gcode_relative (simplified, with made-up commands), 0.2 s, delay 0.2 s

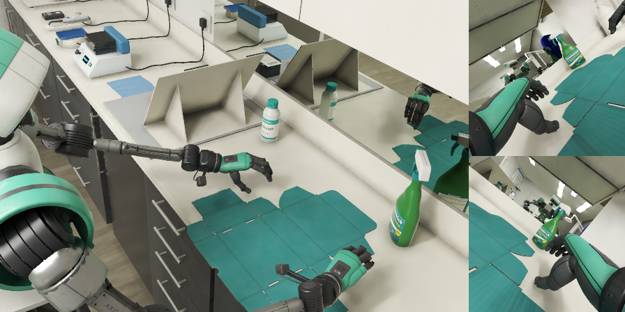R 684 -341 51, 63 17 -76, 74 20 65, 62, tips 15 8 125, 21 85 125, 4 85 125, -12 86 122, -27 88 109. L 683 51 52, 55 -31 -77, -67 38 -64, 62, tips 15 -8 125, 21 -85 126, 4 -86 125, -12 -86 122, -28 -88 109. Base. Camera -33 -843 956, 47 67 -58, 84 -54 5

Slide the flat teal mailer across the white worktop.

T1 G91 G1 X-1.5 Y0.9 Z-2.5 A0.1 B0.1 C0.0 S62.3
T2 G91 G1 X-1.2 Y-1.2 Z-3.0 A0.0 B0.0 C0.0 S62.6
